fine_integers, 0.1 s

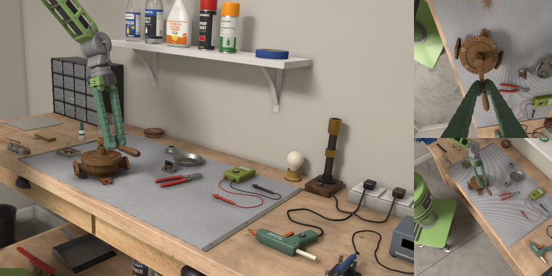R 617 172 138, 21 -22 -95, 73 68 0, 11. Camera 756 -1140 549, 12 95 -28, 99 -11 5
61692,17249,13796,11405,26121,-1788,1122

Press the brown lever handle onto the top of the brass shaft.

61699,17243,13698,11433,26177,-1779,0
